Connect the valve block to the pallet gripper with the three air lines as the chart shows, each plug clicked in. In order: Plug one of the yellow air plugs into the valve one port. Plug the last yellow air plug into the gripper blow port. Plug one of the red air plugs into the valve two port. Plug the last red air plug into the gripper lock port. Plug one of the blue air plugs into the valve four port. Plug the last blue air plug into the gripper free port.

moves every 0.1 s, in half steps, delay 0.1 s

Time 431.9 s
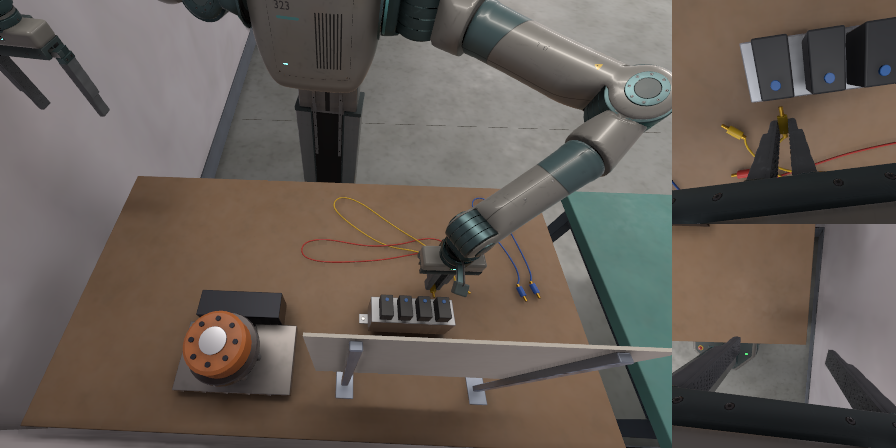C559 R364616392500600500401500517128e332556471 L565695320500600501400500504014e629590362

hold
hold
L500500492499502499500
L499500484
L498500479
L498498479
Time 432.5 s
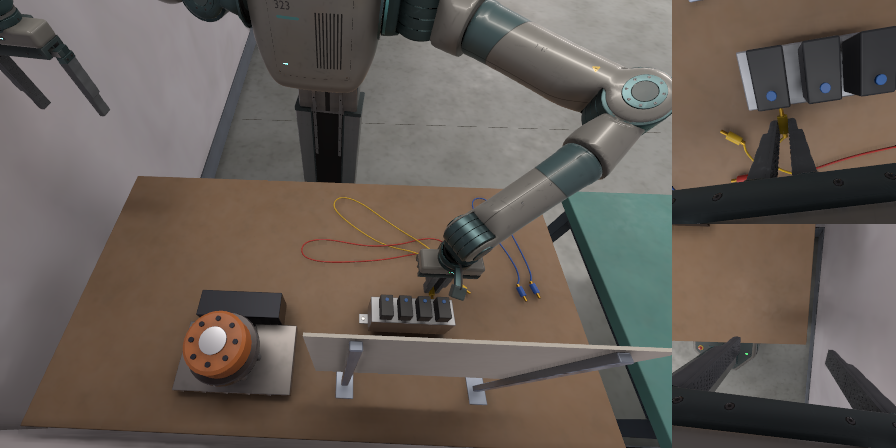C559 R364616392500600500401500517128e332556471 L565695317500600500400500505014e628590361

L498498479
L500498477e486492486
L500498472e484492485
L497498469e484494485
L497498472
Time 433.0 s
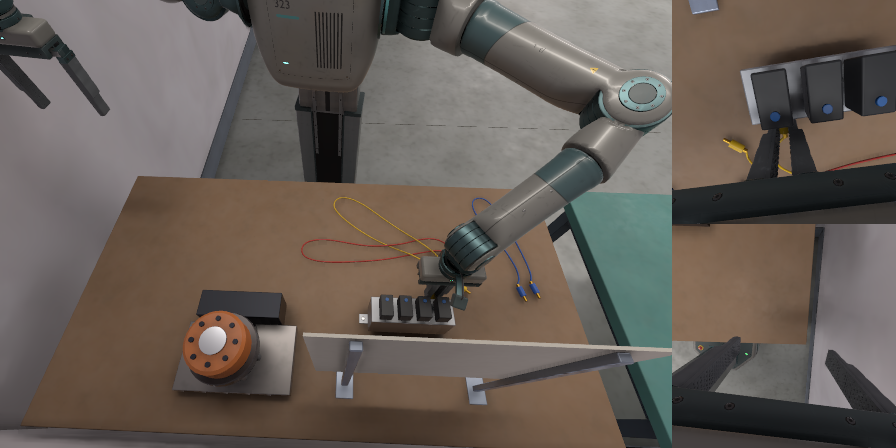C559 R364616392500600500401500517128e332556471 L565695314500600501400500505014e625589358

L498498479
L500498494
L500498508
L499498510
hold
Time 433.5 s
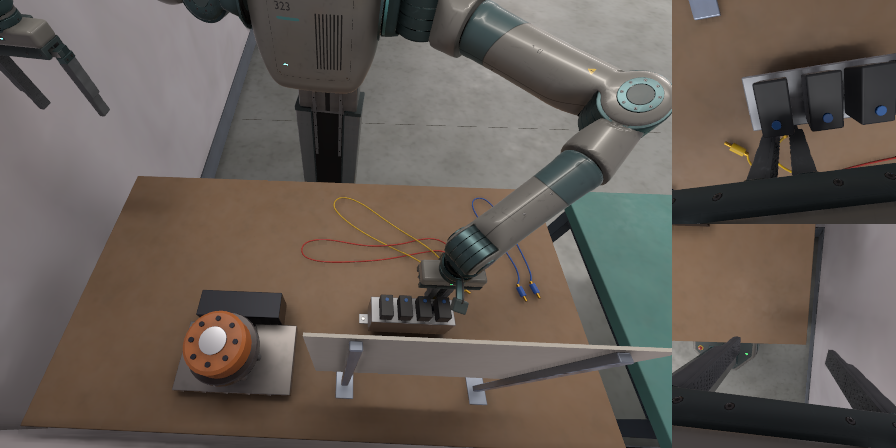C559 R364616392500600500401500517128e332556471 L565695312501600500400501505014e625589358

hold
hold
L497496508501502501514
hold
hold
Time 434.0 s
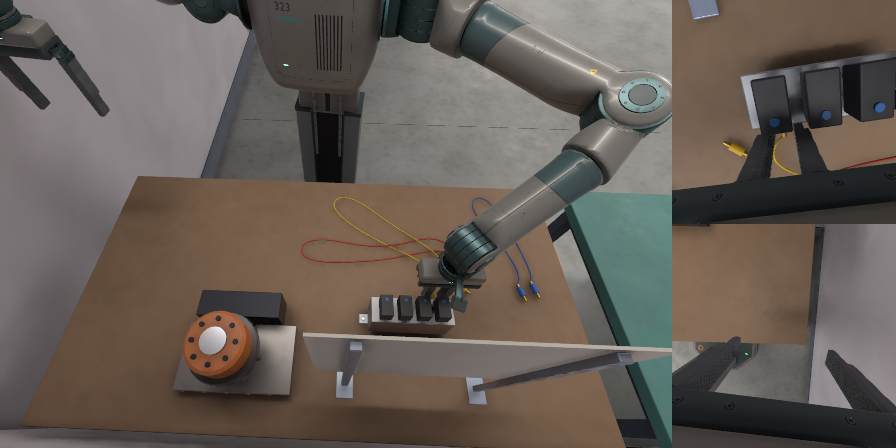C559 R364616392500600500401500517128e332557471 L564695313500600500400500506028e626589359

hold
L503500500
hold
hold
hold
hold
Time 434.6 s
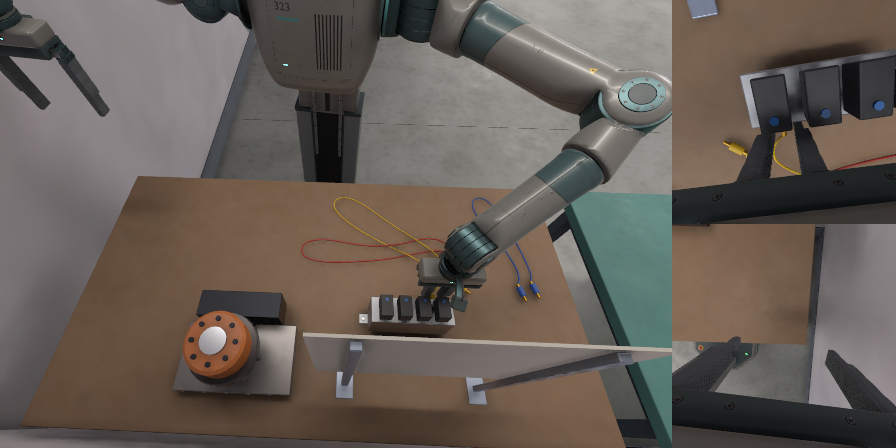C559 R364616392500600500401500517128e332557471 L564695313500600500400500506028e626589359

hold
L501482513
L504466521500496500500
L517452534500486500500
L534452539500472500500
L548462537500452500500
